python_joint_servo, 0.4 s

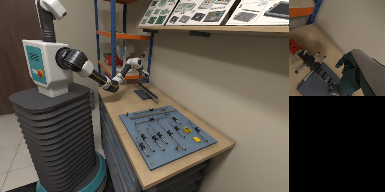R joints 47 5 80 -8 -89 18, 641 -297 118, 0 0 -100, 92 -38 0, 27, tips 15 18 125, 15 76 126, 7 43 74, -10 40 66, -21 38 59. Torso joints 329. Base. Camera -477 -846 542, 82 38 -42, 46 -89 9
arm.servo_j([0.822, 0.089, 1.397, -0.136, -1.555, 0.310])
arm.gripper.move(0.027)
arm.move_thumb(0.015, 0.018, 0.125)
arm.move_index(0.015, 0.076, 0.126)
arm.move_middle(0.007, 0.043, 0.074)
arm.move_ring(-0.010, 0.040, 0.066)
arm.move_little(-0.021, 0.038, 0.059)
torso.move(0.329)
base.move(0.000, 0.000, 0.000)

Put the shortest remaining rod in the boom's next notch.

arm.servo_j([0.719, 0.284, 1.547, -0.094, -1.673, 0.524])
arm.move_middle(0.007, 0.044, 0.074)
arm.move_little(-0.021, 0.039, 0.059)
